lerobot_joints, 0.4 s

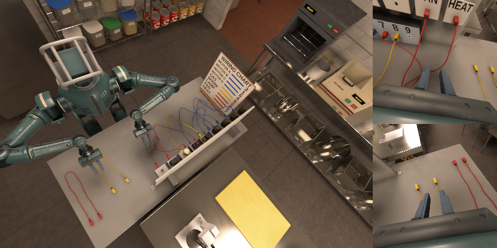R joints 118 47 -114 134 52 -74 95, 467 -158 140, 73 0 -68, 0 -100 0, 24. L joints 109 49 -105 134 51 -78 91, 469 161 136, 73 0 -68, 0 -100 0, 24. Torso joints 332. Base. Camera 773 -13 1267, -24 37 -90, 55 81 19
{"right_j1.pos": 117.6, "right_j2.pos": 47.2, "right_j3.pos": -113.9, "right_j4.pos": 134.1, "right_j5.pos": 52.4, "right_j6.pos": -73.8, "right_j7.pos": 95.3, "right_grip.pos": 22, "left_j1.pos": 108.8, "left_j2.pos": 49.4, "left_j3.pos": -105.2, "left_j4.pos": 133.8, "left_j5.pos": 50.7, "left_j6.pos": -78.3, "left_j7.pos": 91.4, "left_grip.pos": 22, "t1.pos": 332.0, "forward.pos": 0.0, "left.pos": 0.0, "turn_left.pos": 0.0}

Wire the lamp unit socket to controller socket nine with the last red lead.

{"right_j1.pos": 117.6, "right_j2.pos": 47.1, "right_j3.pos": -113.9, "right_j4.pos": 134.2, "right_j5.pos": 52.4, "right_j6.pos": -73.8, "right_j7.pos": 95.4, "right_grip.pos": 22, "left_j1.pos": 108.8, "left_j2.pos": 49.5, "left_j3.pos": -105.2, "left_j4.pos": 133.9, "left_j5.pos": 50.7, "left_j6.pos": -78.3, "left_j7.pos": 91.5, "left_grip.pos": 22, "t1.pos": 332.0, "forward.pos": -7.7, "left.pos": -62.6, "turn_left.pos": -8.8}
